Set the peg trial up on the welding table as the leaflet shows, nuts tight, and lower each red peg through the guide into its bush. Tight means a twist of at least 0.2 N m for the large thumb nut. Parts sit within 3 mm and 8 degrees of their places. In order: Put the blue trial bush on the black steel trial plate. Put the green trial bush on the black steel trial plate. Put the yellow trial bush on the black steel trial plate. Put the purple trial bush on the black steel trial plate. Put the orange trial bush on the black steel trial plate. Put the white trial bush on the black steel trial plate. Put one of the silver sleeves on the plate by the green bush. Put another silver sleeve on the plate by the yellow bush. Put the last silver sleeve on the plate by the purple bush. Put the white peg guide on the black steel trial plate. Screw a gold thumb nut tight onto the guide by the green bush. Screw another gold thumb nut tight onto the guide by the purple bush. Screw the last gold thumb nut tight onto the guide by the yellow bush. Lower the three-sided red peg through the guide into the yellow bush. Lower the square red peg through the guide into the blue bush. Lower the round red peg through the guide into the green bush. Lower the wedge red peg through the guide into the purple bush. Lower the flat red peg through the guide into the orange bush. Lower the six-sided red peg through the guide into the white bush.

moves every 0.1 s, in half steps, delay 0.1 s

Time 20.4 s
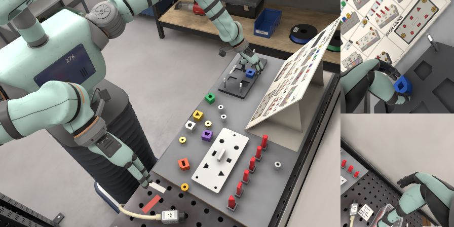C551 R454625313500600500576500435081t513490603i518589604m503589605e364578305 L549704457502600502418501557043t513489604i517433605m504433605e484607493

L476440488500522500500
L455458478501546502500
L440472470502568504500
L430484459500584504500
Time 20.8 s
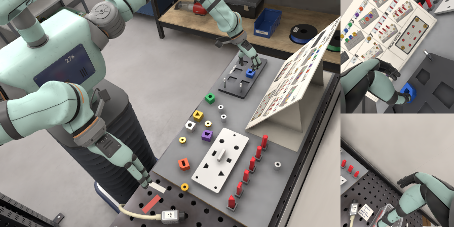C551 R454625313500600500576500435081t513490603i518589604m503589605e364578305 L544693454502600502430500571043t513489604i517433605m504433605e479604501

L425492453497590504500t500503500i500497500m499497500
L423494454497592504500
L421496455499592503500
L421496455499592503500m500499500e522512473
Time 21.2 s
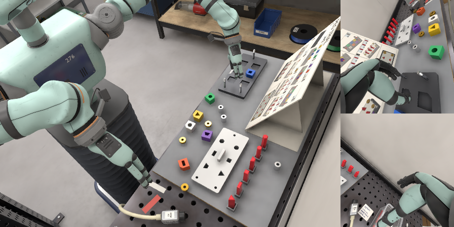C551 R454625313500600500576500435081t513490603i518589604m503589605e364578305 L528691445502600501489499599047t513490605i517431605m503431605e478607503

L422496457500592504500
L422496457500592504500
L428502460499584503500
L441512467499568503500
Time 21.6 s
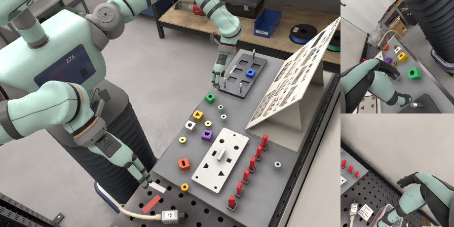C551 R454625313500600500576500435081t513490603i518589604m503589605e364578305 L512691436501600500555499583048t513491604i517431605m503430605e482609497

L460518478501546502500
L477518489501524502500
L489512496
L495504498500502500500
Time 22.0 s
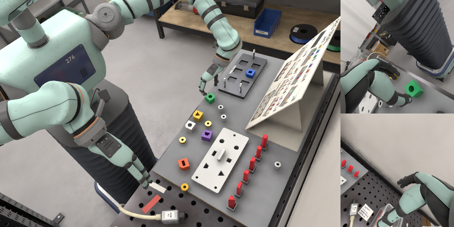C551 R454625313500600500576500435081t513490603i518589604m503589605e364578305 L503695431500600500582500557048t513491604i517431605m503430605e486613491

hold
hold
hold
hold
L498504501
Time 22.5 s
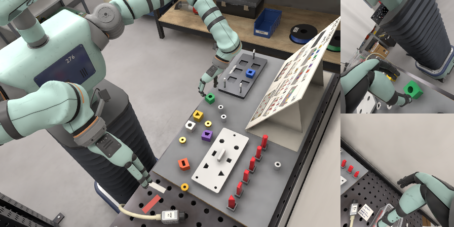C551 R454625313500600500576500435081t513490603i518589604m503589605e364578305 L503696431500600500582500557048t513491604i517431605m503430605e487614491

L500512500
L500520500
L498530501
L498532501e508516485
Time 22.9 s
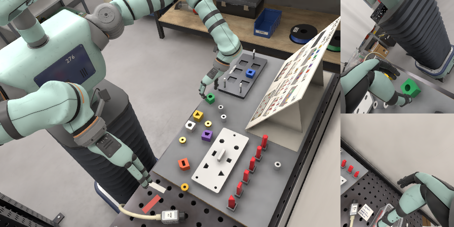C551 R454625313500600500576500435081t513490603i518589604m503589605e364578305 L503700431500600500582500557048t513491604i517431605m503430605e487616490

L497530499t500497500i500503500m500503500
L497522499i500502500m500501500
L497512499t500491500i500505500m500503500
Lt500499500i500501500m500501500
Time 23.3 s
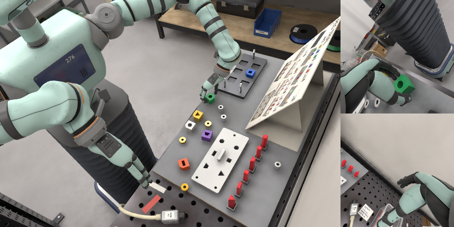C551 R454625313500600500576500435081t513490603i518589604m503589605e364578305 L503707431500600500582500557044t513489605i517432605m503432605e488619488

Lt500494500i500505500m500503500
Lt500499500i500502500
Lt500496500i500505500m500505500
Lt500496500i500505500m500505500
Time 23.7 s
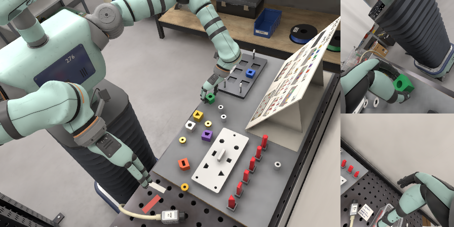C551 R454625313500600500576500435081t513490603i518589604m503589605e364578305 L503707431500600500582500557036t513484605i517436605m503434605e489620487

Lt500496500m500505500
Lt500501500i501500500m500505500
Lt500497500i500502500m500501500
Lt500490498i500506499m500502499
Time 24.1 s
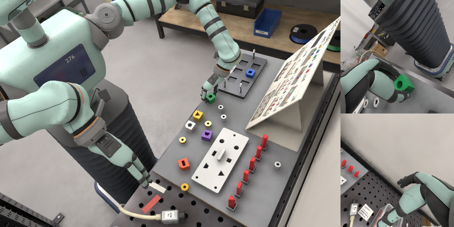C551 R454625313500600500576500435081t513490603i518589604m503589605e364578305 L503707431500600500582500557032t513484605i518439605m503439606e489620487

L498498501t501483496i500510498m500503499
Lt501483495i500510497m500504498
L496492500t501483495i500512497m500506498
L496486500t501484496
